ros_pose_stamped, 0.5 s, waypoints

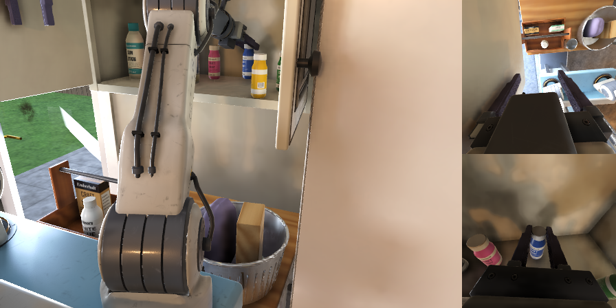R 979 -61 1508, 91 -19 -36, -21 -98 0, 29. L 534 255 1574, 0 0 -100, 0 -100 0, 80. Camera 14 -384 1574, 86 34 -37, 37 -93 1
right_pose: {position: {x: 0.9792, y: -0.0605, z: 1.5083}, orientation: {x: 0.819, y: -0.086, z: 0.564, w: 0.059}}
right_gripper: {position: 0.0289}
left_pose: {position: {x: 0.5338, y: 0.2550, z: 1.5744}, orientation: {x: 1.000, y: 0.000, z: 0.000, w: 0.000}}
left_gripper: {position: 0.0800}

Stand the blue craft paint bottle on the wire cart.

right_pose: {position: {x: 0.7907, y: -0.0912, z: 1.5322}, orientation: {x: 0.822, y: -0.045, z: 0.567, w: 0.033}}
right_gripper: {position: 0.0187}
left_pose: {position: {x: 0.5331, y: 0.2548, z: 1.5747}, orientation: {x: 1.000, y: 0.000, z: 0.000, w: 0.000}}
